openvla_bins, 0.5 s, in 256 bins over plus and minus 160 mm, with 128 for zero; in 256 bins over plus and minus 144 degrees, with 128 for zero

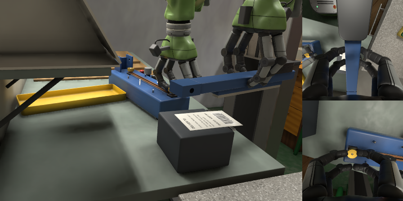R 68 -25 708, 1 92 40, -69 -28 67, 17, tips 19 -17 130, 18 16 131, -18 8 128, -18 -9 128. L 196 -47 535, -5 94 35, 51 32 -79, 29, tips 19 22 146, 18 -23 146, -18 -23 146, -18 22 146. Base. Camera 292, 5 -94 -35

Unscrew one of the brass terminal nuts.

117 126 131 130 85 112 5 128 126 130 128 132 130 128 128 129 128 128 129 128 128 128 128 128 128 29 128 128 128 128 128 128 128 128 128 128 128 128 128 128 128
